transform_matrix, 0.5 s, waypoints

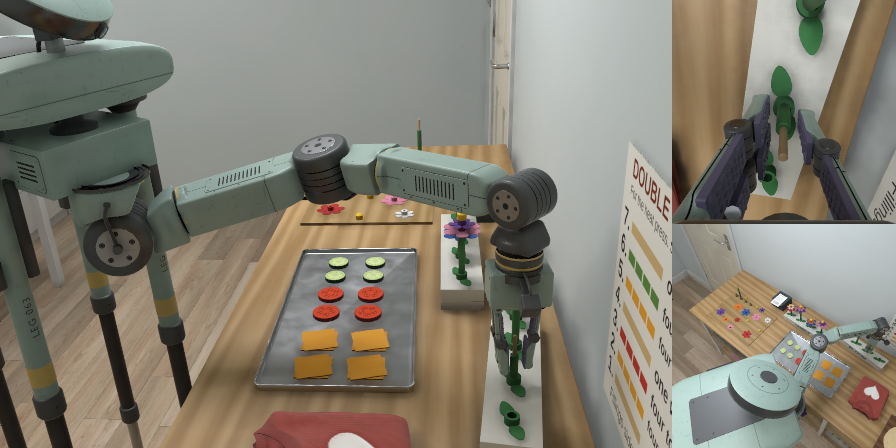R 838 214 893, 0 0 -100, 81 59 0, 23. Base. Camera 1179 -569 1479, -59 70 -40, 78 62 -7
matrix: -0.590 0.807 -0.003 0.838 0.807 0.590 -0.002 0.214 0.000 -0.003 -1.000 0.893; gripper: 0.023
base: 0.000 0.000 0.000

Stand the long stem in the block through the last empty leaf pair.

matrix: -0.547 0.837 0.001 0.804 0.837 0.547 -0.002 0.215 -0.002 0.000 -1.000 1.034
